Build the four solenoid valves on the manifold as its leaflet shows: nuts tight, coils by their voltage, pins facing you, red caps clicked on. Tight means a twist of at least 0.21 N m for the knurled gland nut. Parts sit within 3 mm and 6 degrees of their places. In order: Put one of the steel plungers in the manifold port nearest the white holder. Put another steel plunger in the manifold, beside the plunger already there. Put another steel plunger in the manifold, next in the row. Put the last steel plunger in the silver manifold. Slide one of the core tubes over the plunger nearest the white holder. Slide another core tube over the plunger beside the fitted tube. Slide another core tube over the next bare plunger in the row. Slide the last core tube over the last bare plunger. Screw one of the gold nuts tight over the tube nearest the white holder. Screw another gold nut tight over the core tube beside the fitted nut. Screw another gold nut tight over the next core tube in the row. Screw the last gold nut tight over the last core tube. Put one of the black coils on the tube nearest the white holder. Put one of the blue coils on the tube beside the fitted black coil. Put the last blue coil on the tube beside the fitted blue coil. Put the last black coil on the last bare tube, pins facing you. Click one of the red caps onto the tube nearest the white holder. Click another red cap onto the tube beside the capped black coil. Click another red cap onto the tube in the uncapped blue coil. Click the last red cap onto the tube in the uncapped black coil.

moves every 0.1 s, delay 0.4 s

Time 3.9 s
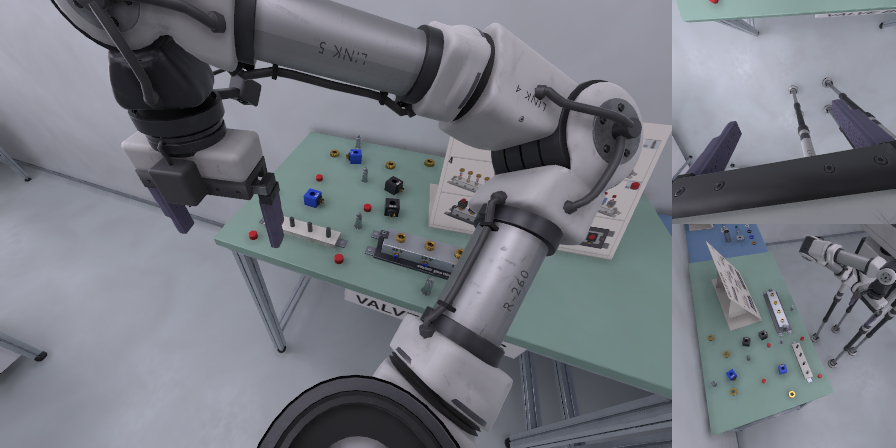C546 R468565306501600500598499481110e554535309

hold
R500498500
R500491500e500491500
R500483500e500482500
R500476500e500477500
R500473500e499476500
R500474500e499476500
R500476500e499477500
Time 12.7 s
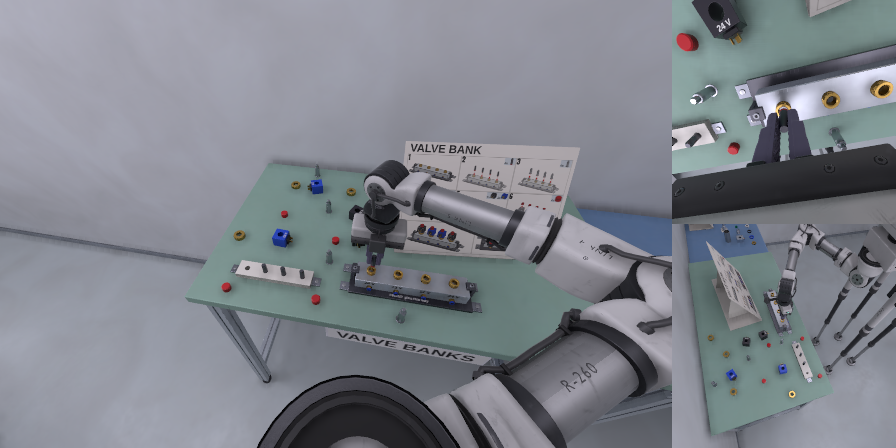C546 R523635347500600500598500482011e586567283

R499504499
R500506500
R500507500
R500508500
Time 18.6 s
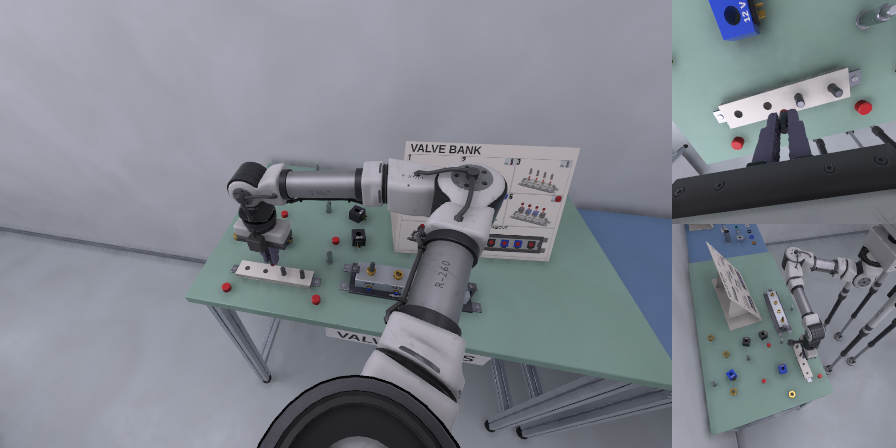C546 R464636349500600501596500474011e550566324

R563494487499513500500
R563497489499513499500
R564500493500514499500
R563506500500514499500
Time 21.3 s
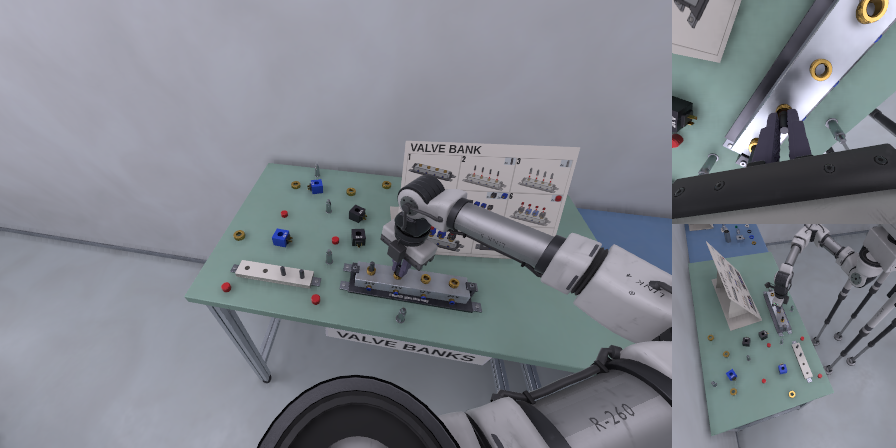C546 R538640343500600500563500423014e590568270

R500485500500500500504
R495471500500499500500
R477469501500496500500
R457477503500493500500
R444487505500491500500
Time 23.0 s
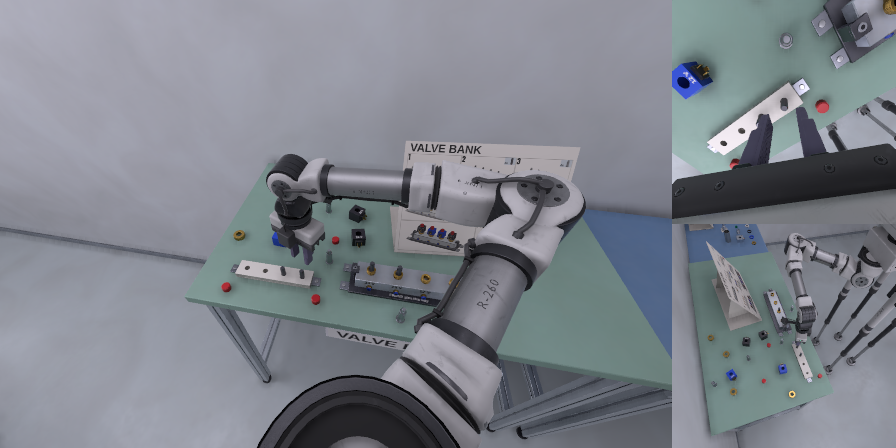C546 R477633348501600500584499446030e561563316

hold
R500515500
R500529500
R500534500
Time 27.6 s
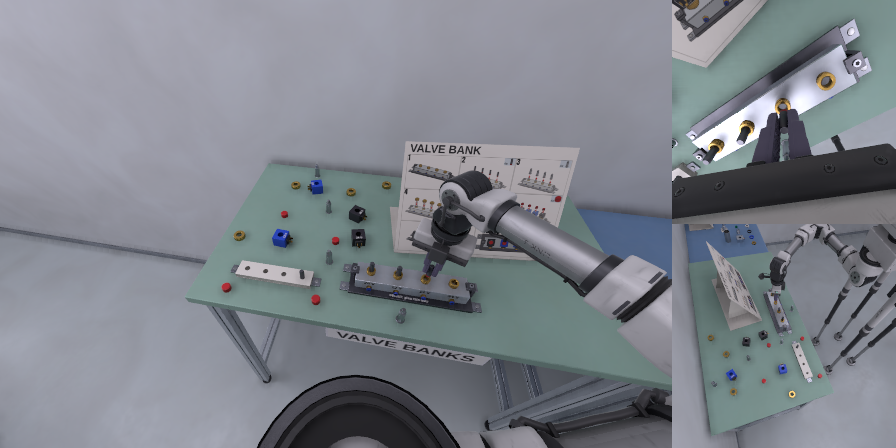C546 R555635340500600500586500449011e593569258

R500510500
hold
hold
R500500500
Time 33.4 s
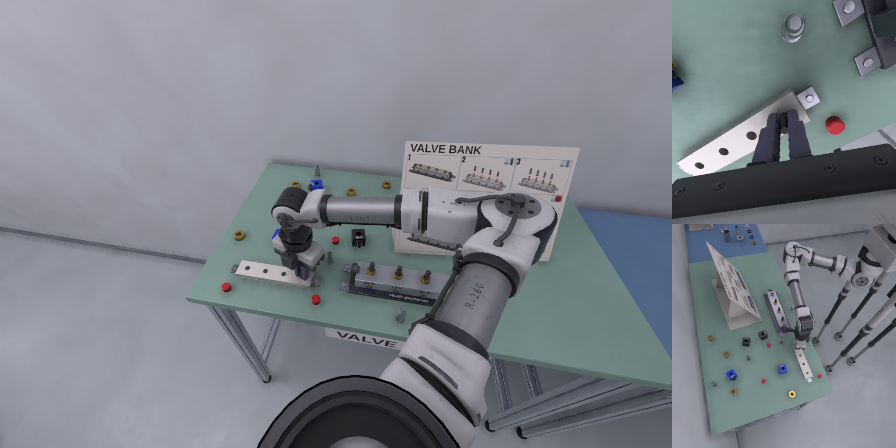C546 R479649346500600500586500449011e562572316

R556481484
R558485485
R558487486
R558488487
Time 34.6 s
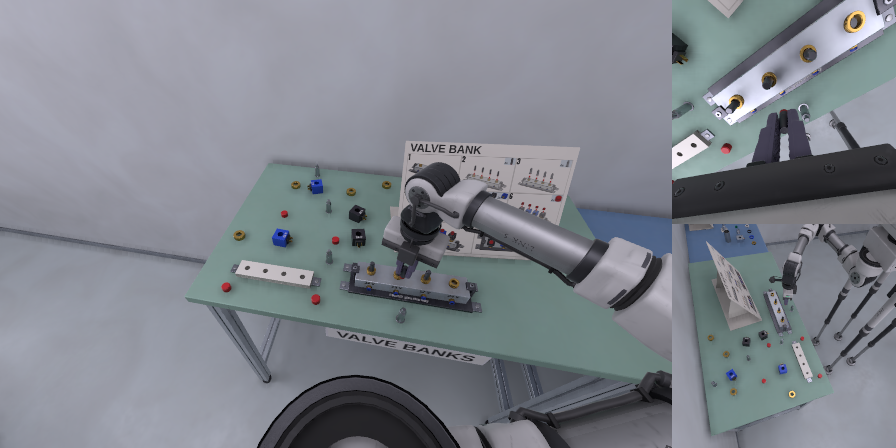C546 R540627333499600500586501450011e592563261

R532514508
R517509505
hold
R500500501
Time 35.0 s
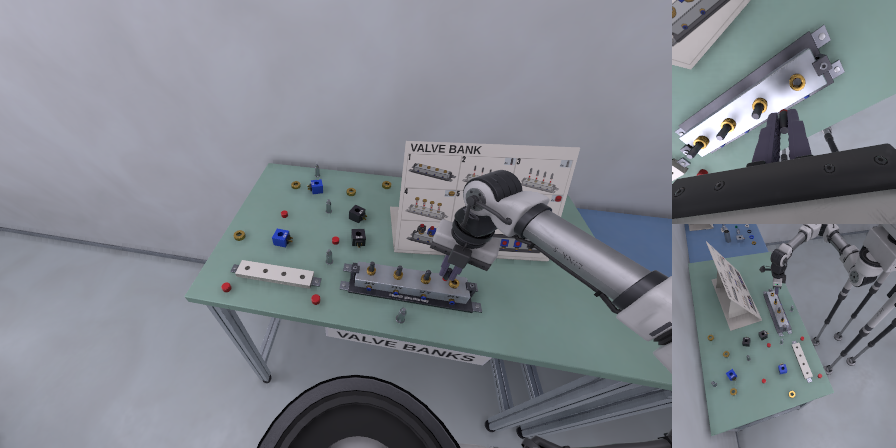C546 R565632335499600500586500449011e593567250

hold
hold
hold
R500505500
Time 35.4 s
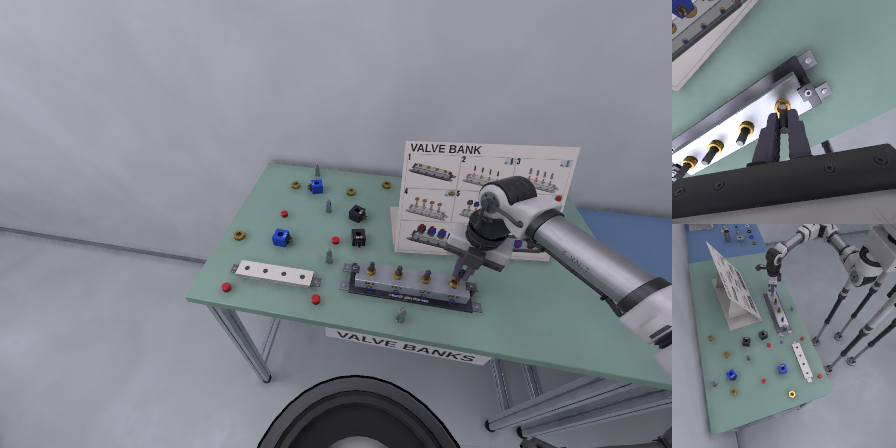C546 R571635337500600500586500450011e594569250

R499511500
R499514501
R499512501
R500507500
hold
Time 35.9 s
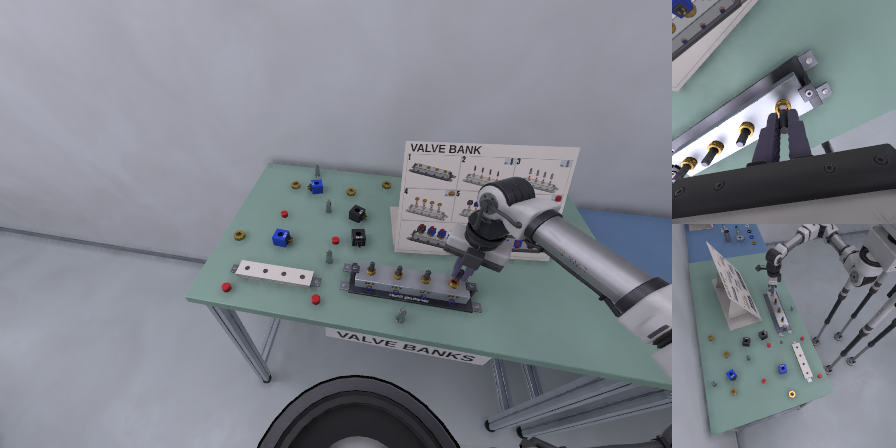C546 R571636337500600500586500449011e594570250

R500500500
hold
R500500500500500500515
hold
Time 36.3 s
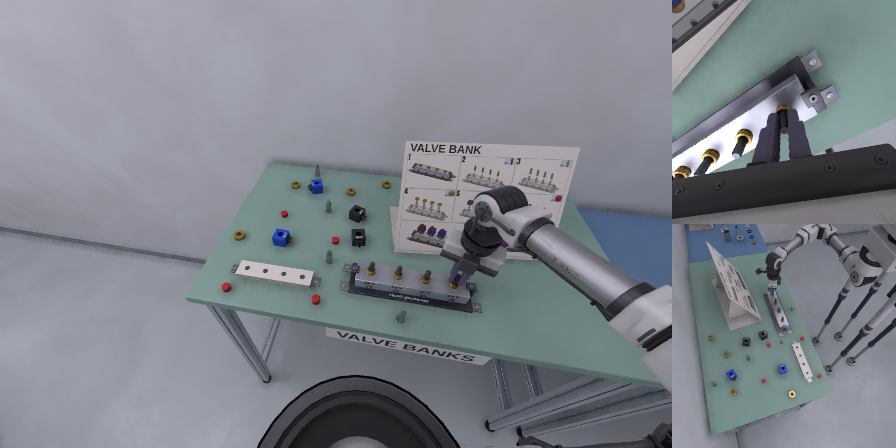C546 R571640337500600500586500449011e594572250

hold
hold
hold
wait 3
R499484500500500500514
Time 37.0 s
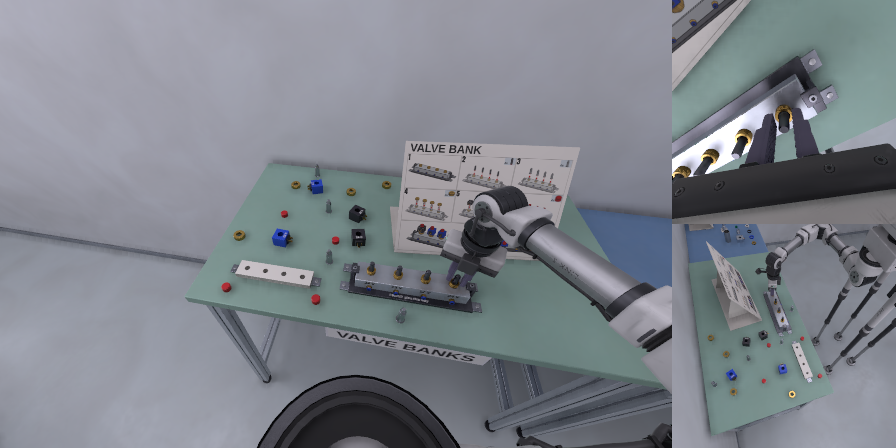C546 R571640337500600500586500449026e594572250

R494468502
R476466509
R455474517
R442484521
R437492522
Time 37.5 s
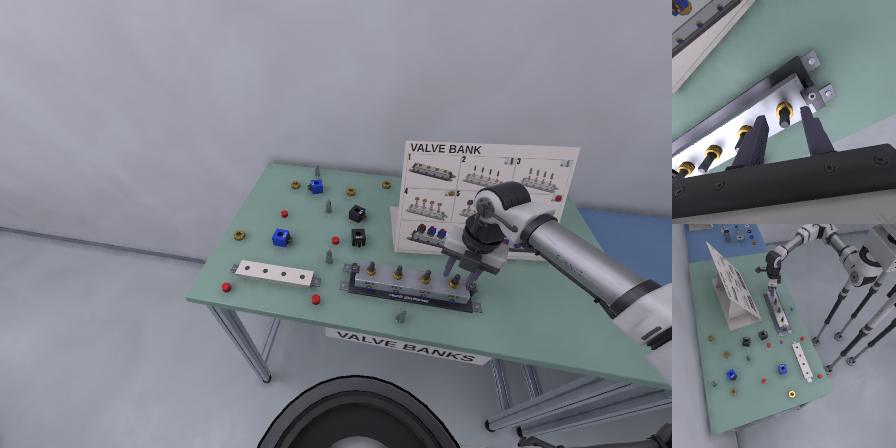C546 R570636337500600500586500449040e594571250

R435499522
R435503522
R435507521
R436511520
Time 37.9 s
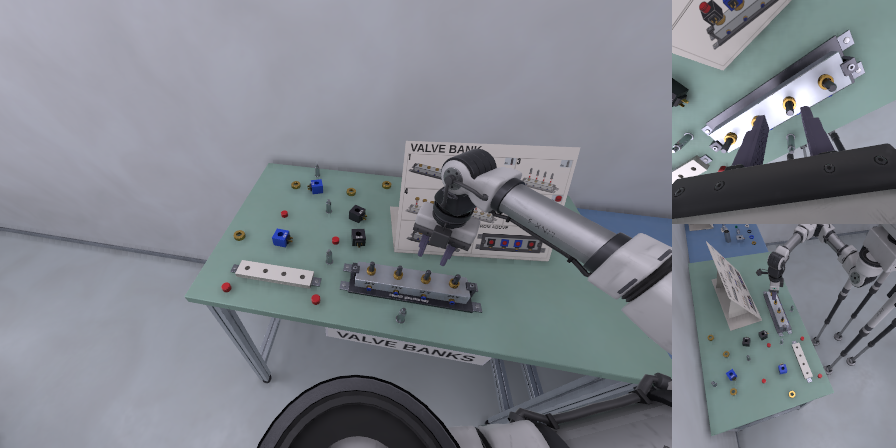C546 R551626344500600500586500449040e592564261

R436515518
R438518516
R448517513
R461514509
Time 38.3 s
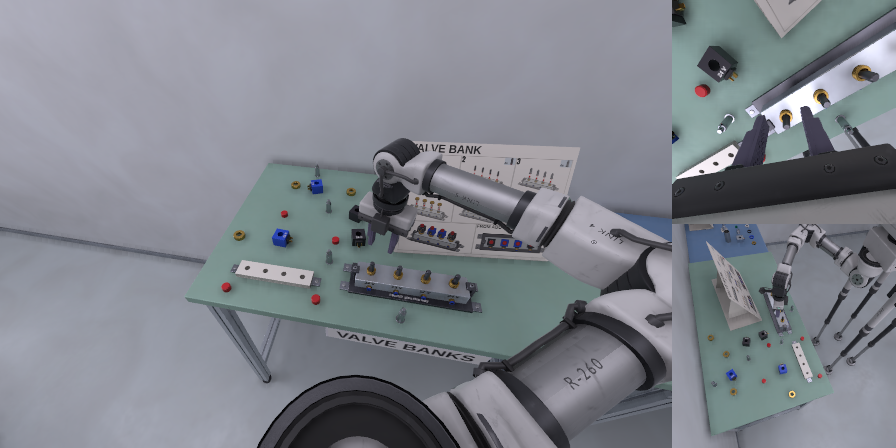C546 R523628353500600500586499449040e585563284

R478508504
hold
R500500500
hold
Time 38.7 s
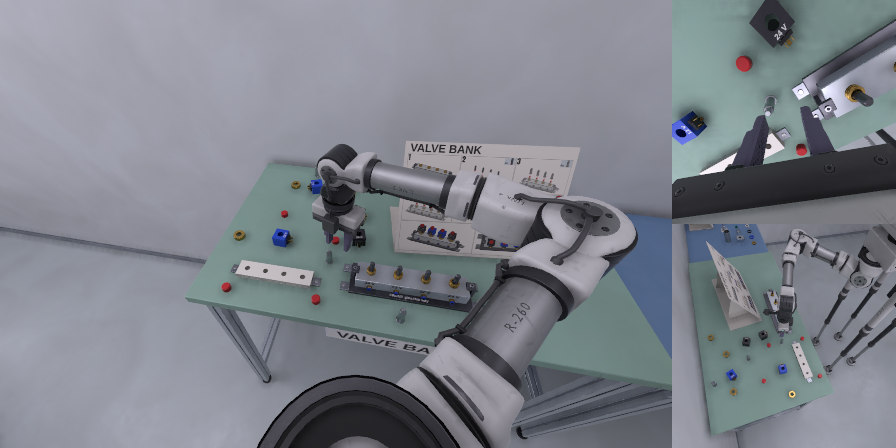C546 R500635359500600500586500449040e573565304

R500502501
R500514503
R499527505
R499533504
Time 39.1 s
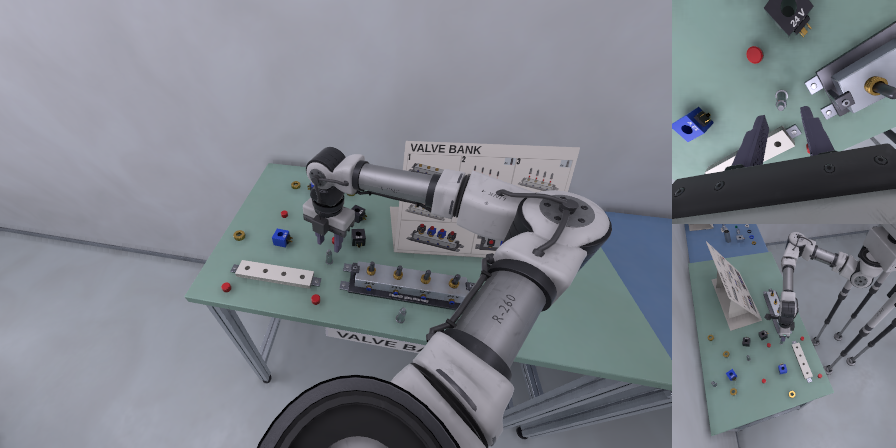C546 R496636360500600500586500449040e569566309

R500530502
R500517500
R500506500
hold
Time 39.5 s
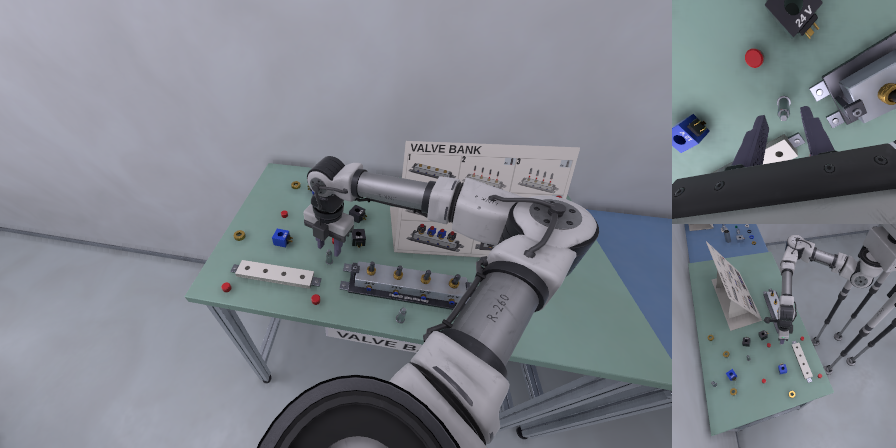C546 R496644362500600500586500449040e569569310

R500500500500500500469
hold
hold
hold
hold
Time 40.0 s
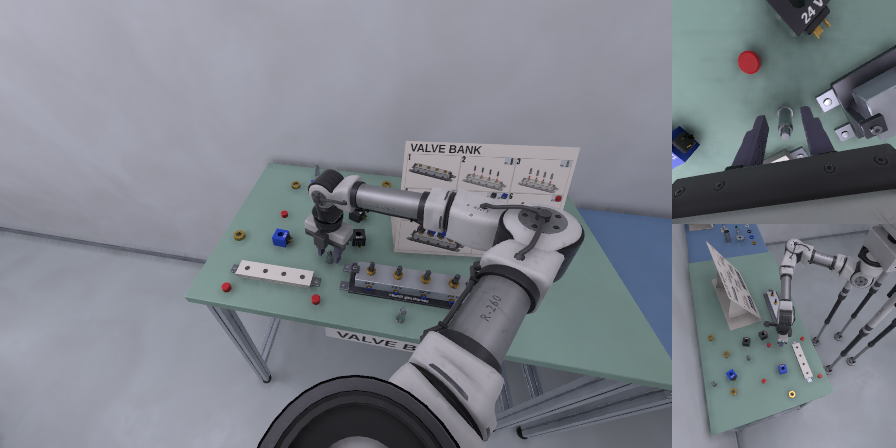C546 R496650362500600500586500449040e568574311

hold
hold
hold
hold
R500500500500500500504
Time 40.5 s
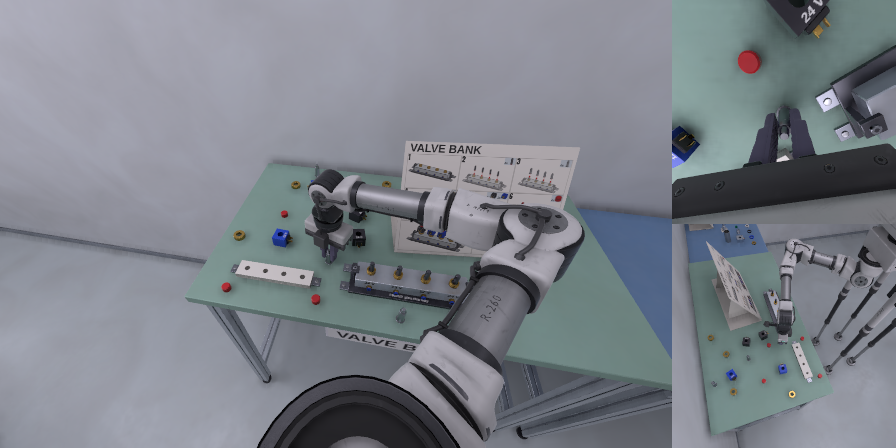C546 R496650362500600500586500449015e568574311

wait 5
R505482498
R512465494
R523455488
R532456482e523479467
R541463477e528483457
R544473474e528489453
R540487476
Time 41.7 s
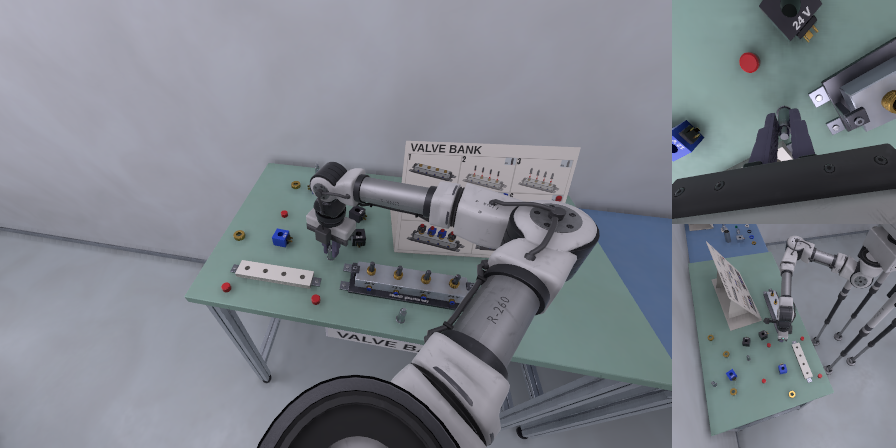C546 R498643361500600500586500449015e570569308

R531500481
R517505489
hold
hold
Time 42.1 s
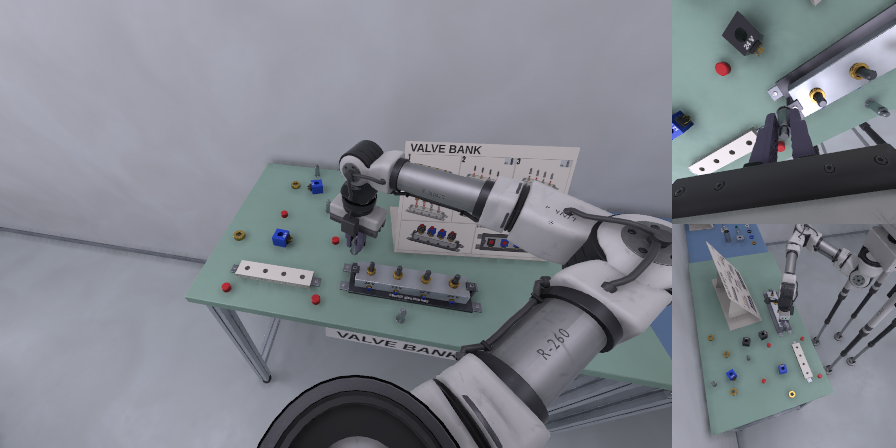C546 R514627352500600501586501449015e581562291

hold
R501506500
R501512500
R500515500
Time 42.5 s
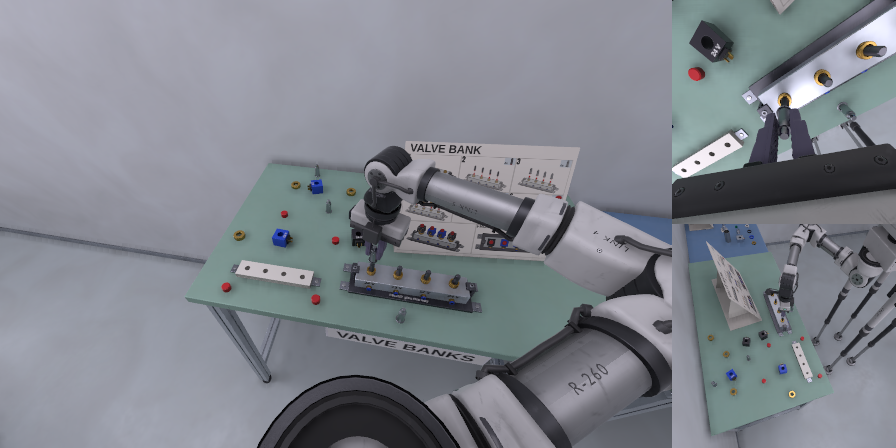C546 R522628346500600500586500449015e586563282

R500515500
R500514500
R500513500
R500508500
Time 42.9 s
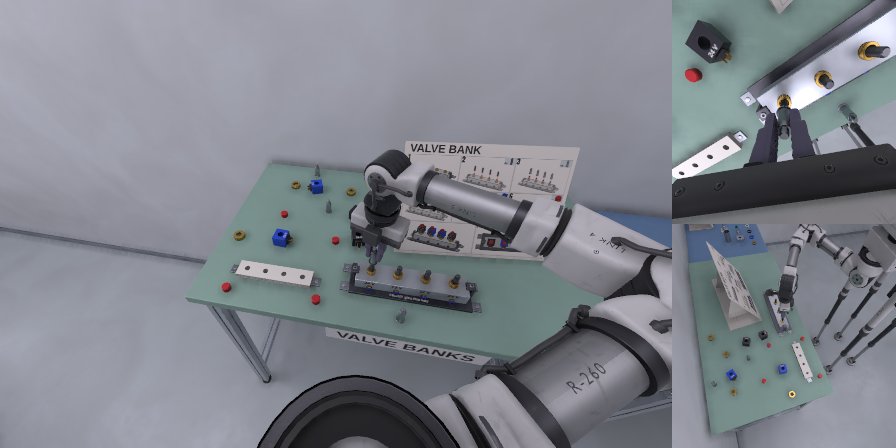C546 R522630346500600500586500449015e586564282

hold
hold
R500500500500500500517
hold
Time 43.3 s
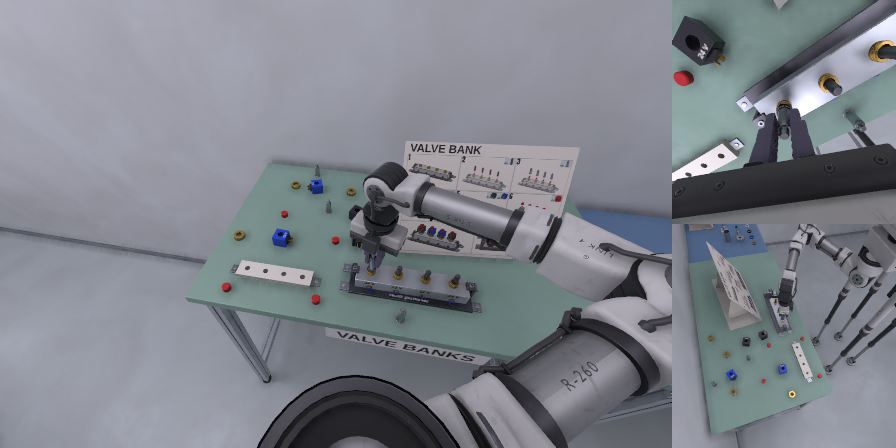C546 R522636346500600500586500449015e586567283

hold
hold
hold
hold
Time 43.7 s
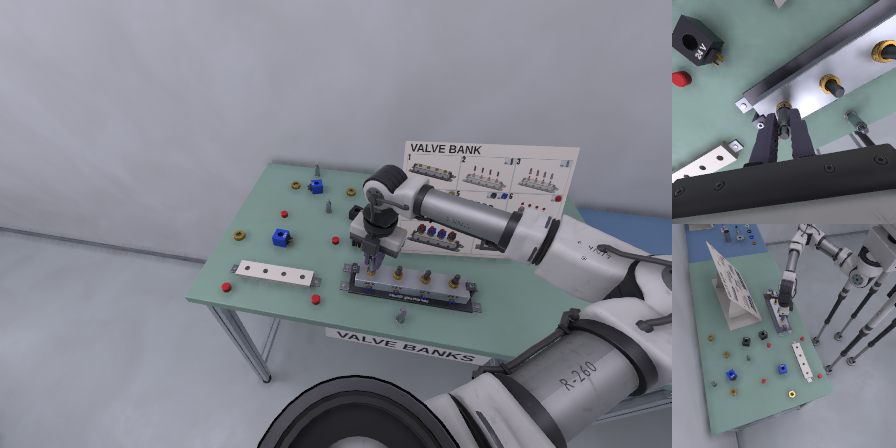C546 R522637346500600500586500449016e586567283

R500485500
R499471502500500500508
R494468515
R487475530
R480489546
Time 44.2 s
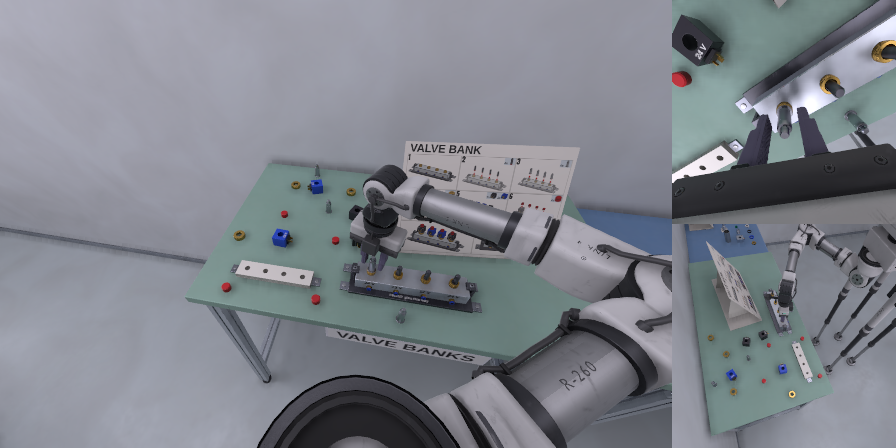C546 R522637346500600500586500449032e586567283

R476502554
R474509557
R474512557
R475514557
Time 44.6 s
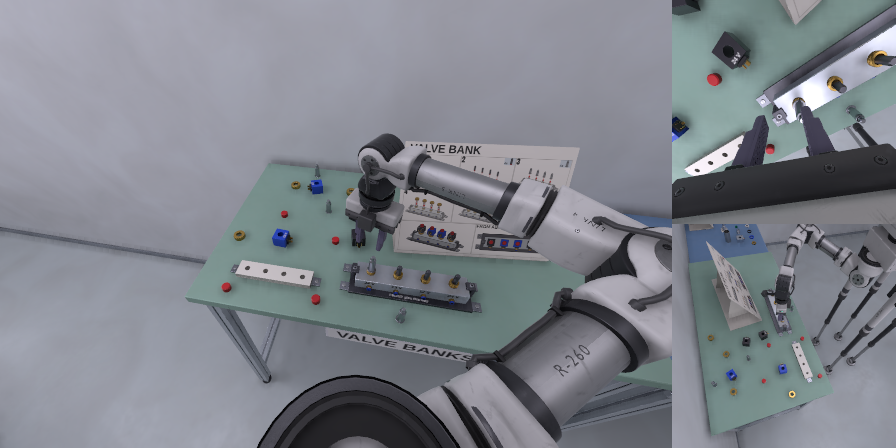C546 R519625355500600500586500449040e583562288

R475515558
R475516557
R476517555
R480515546
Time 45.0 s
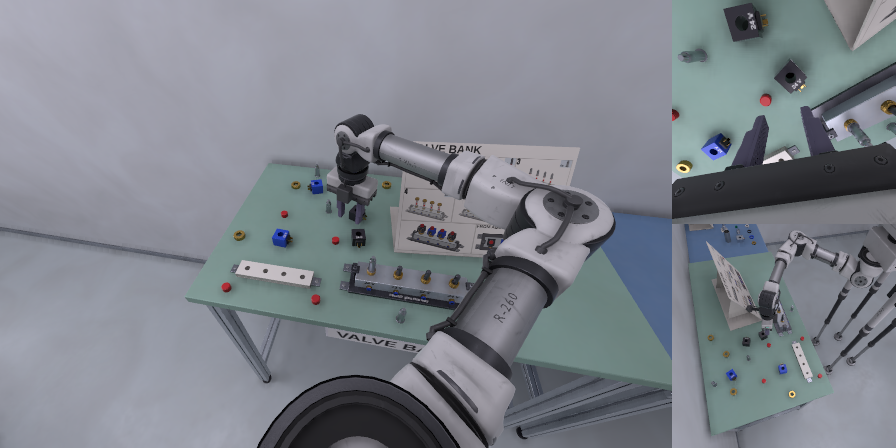C546 R508628379500600499586500449040e569564309

R485512535501500500500
R493507520
R498503507
hold
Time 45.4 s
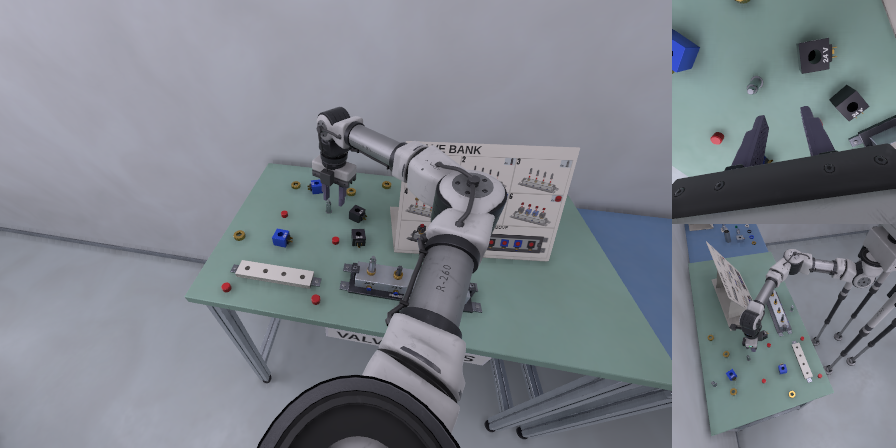C546 R497634403500600500586500449040e549570325

hold
R501509506
R501518510
R500524507
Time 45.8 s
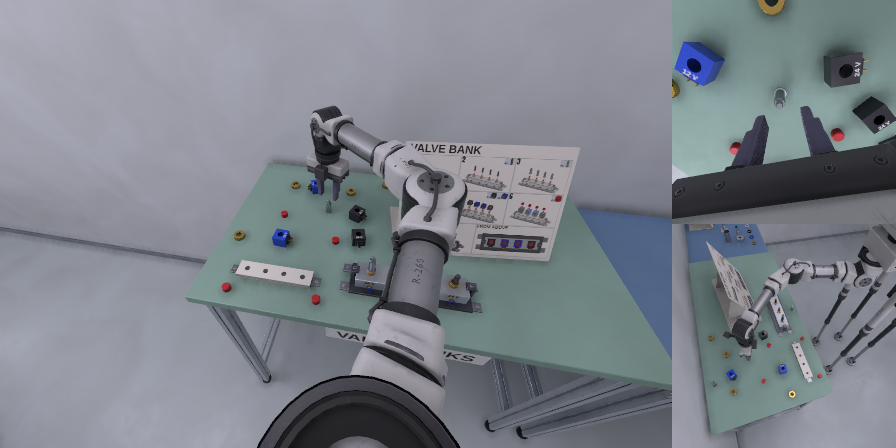C546 R494636410500600500586500449040e538573331

R500524503
R501522501
R501520500
R500512500500500500500
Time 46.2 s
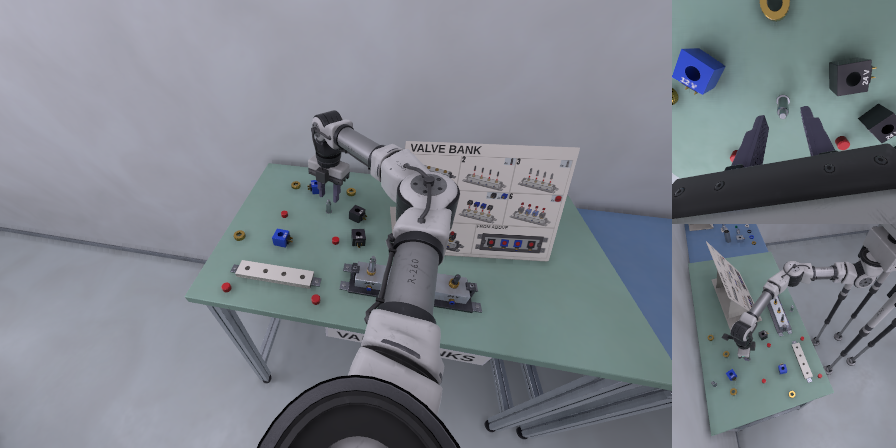C546 R495641412500600500586500449040e537575332

hold
hold
R500500499500500500469
R500500500
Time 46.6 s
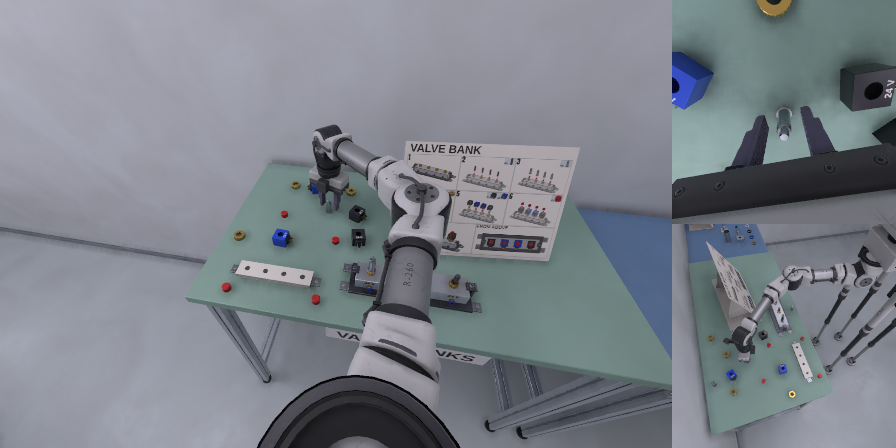C546 R495650413500600500586500449040e535580332

hold
hold
hold
hold
hold
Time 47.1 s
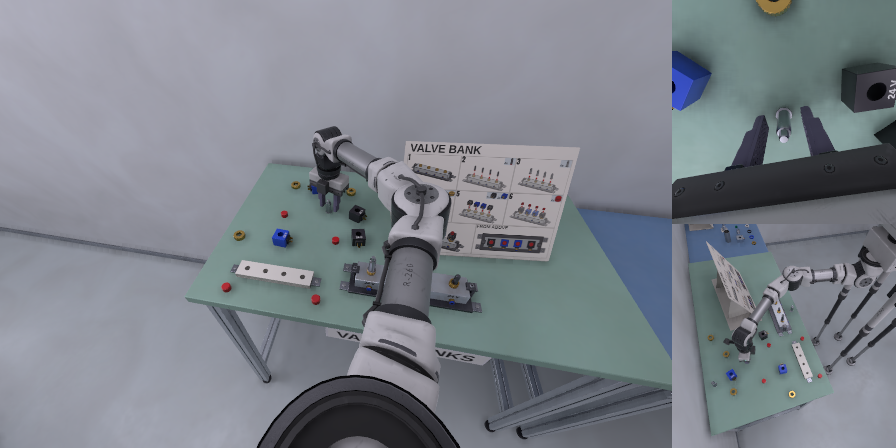C546 R495650413500600500586500450039e535581332

hold
R503483492500500500504
R508466481
R518460466
R525466453
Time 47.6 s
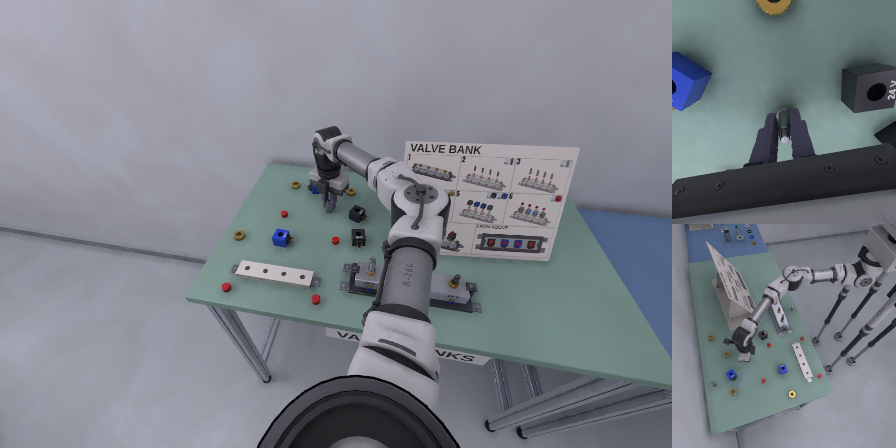C546 R495650413500600500586500450015e535581332

R531473447
R534477445
R536481445
R538484445
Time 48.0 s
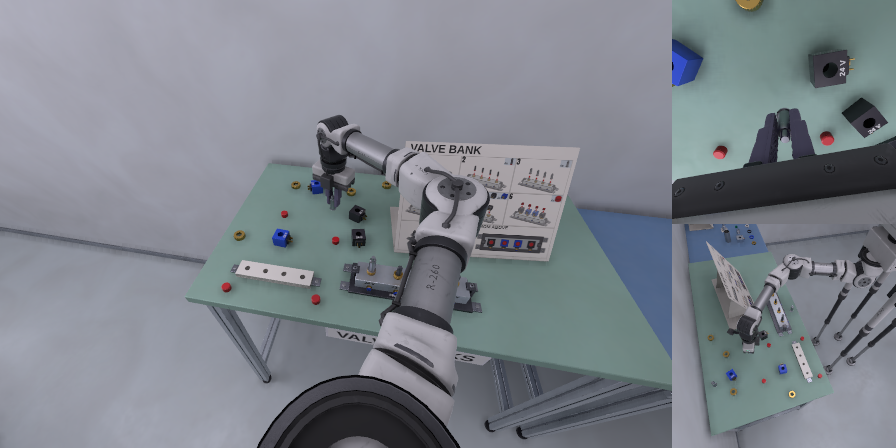C546 R500638402500600501586500450015e546574328

R540488445
R541491445
R540496445500500500500
R537499445
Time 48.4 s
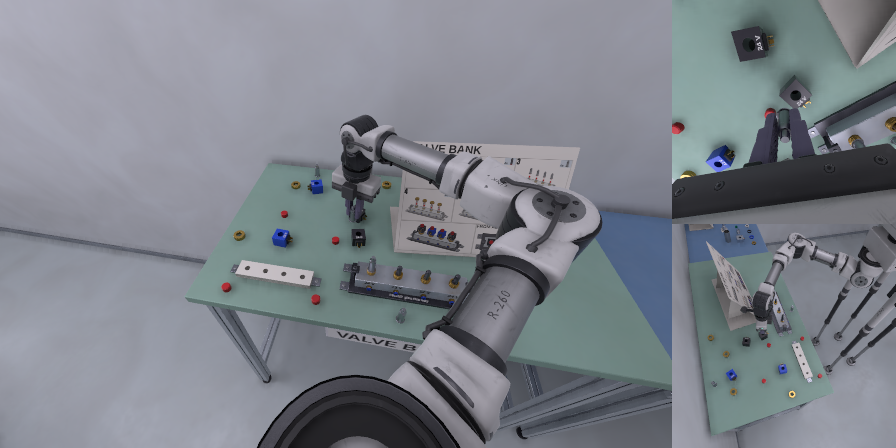C546 R514629379500600501586500449015e568566310

R530503452
R522504463
R512504480
R504502493
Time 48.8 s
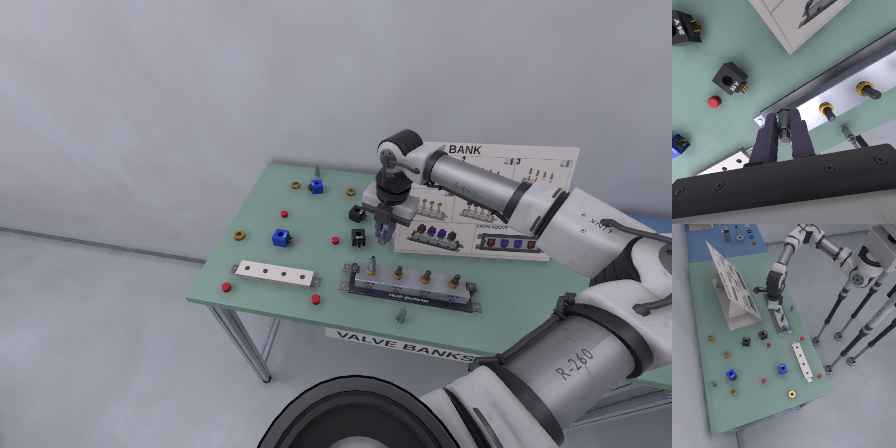C546 R531626356500600501586501449015e584562287

hold
hold
R501501501
R502505502
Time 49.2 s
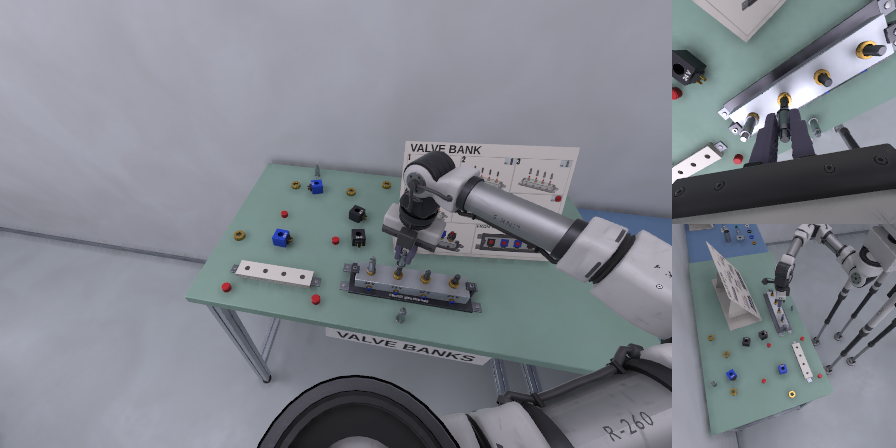C546 R538628343500600501586501449015e590563269

R501512502
R500517501
R500519500
R500518500
R500512500
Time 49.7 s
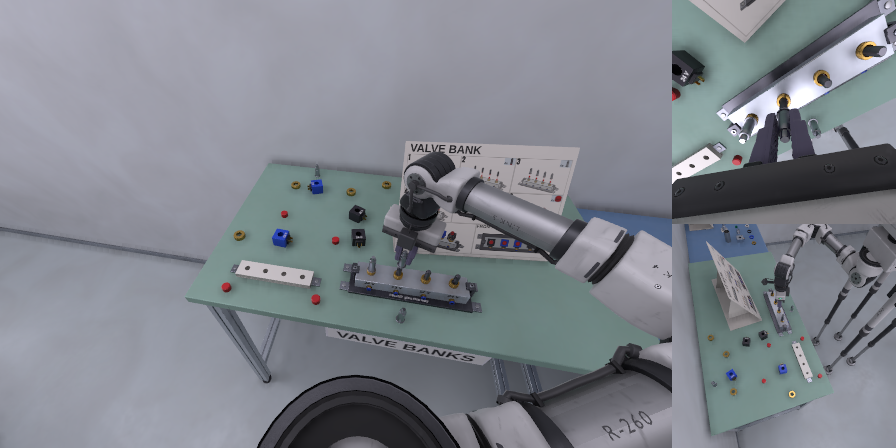C546 R539629343500600500586500449015e590563269

hold
hold
hold
R500500500500500500517
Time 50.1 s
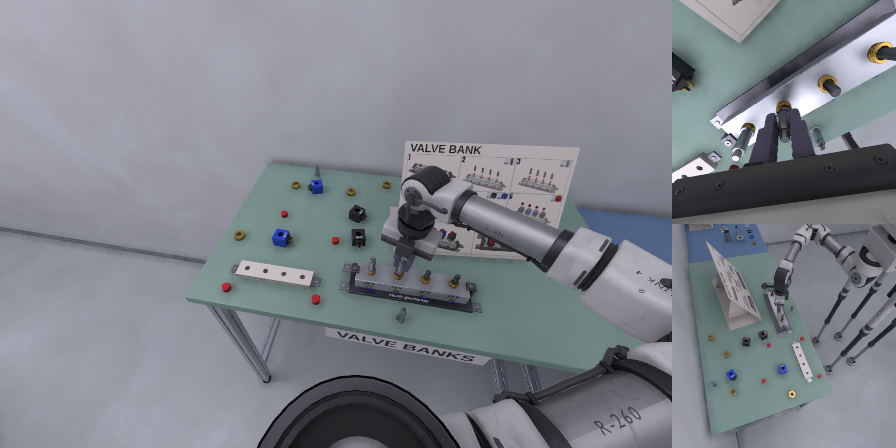C546 R539636344500600500586500449015e591567270

hold
hold
hold
hold
hold
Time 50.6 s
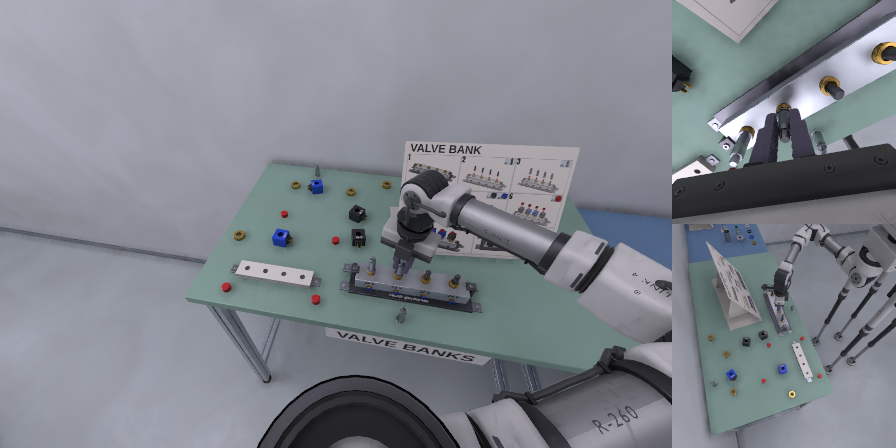C546 R539637344500600500586501449015e591567270

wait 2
R500486500
R500472498500500500508
R499471486
R498482472
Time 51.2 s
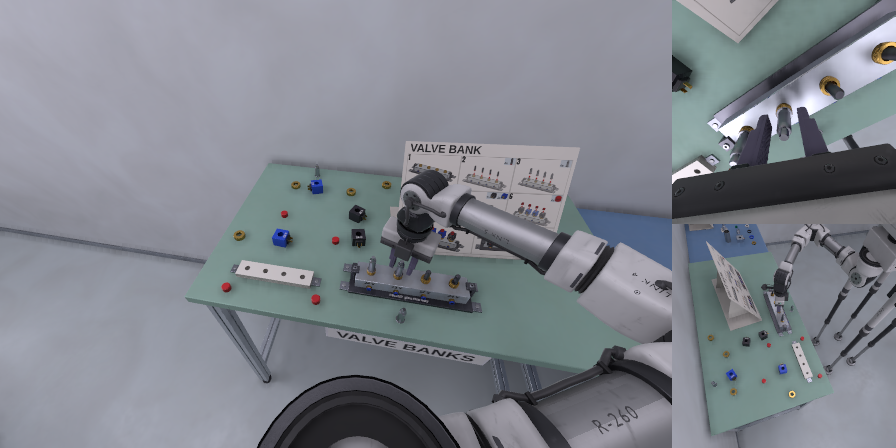C546 R539637344500600500586501449032e591567270

R499501459
R500519453
R500524458
R500520469
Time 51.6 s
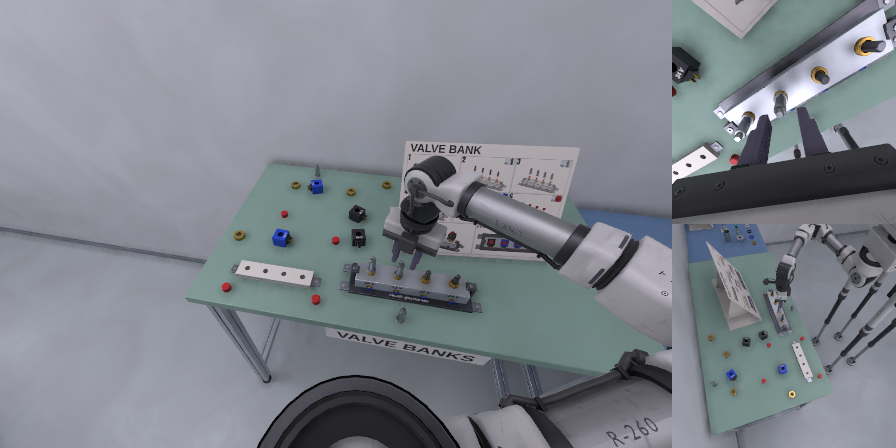C546 R539628340500600500586500449032e591563267

R500512483
hold
hold
hold
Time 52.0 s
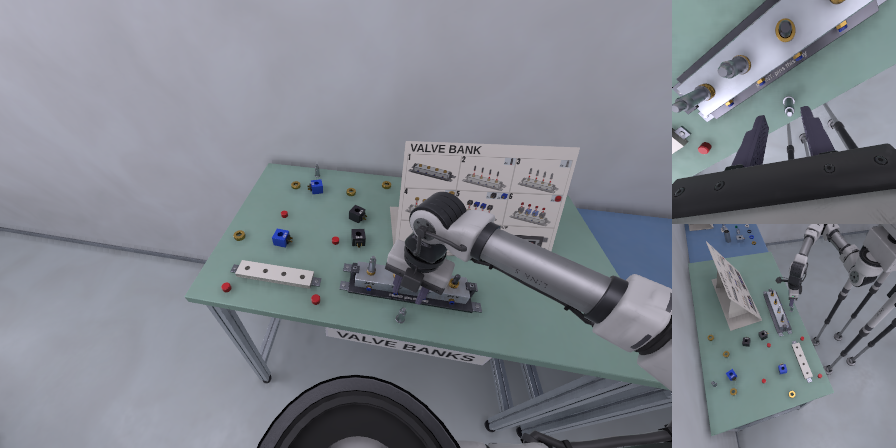C546 R538634322500600501586501449040e593564252

R498514501
R497529502
R498534502
R499529501
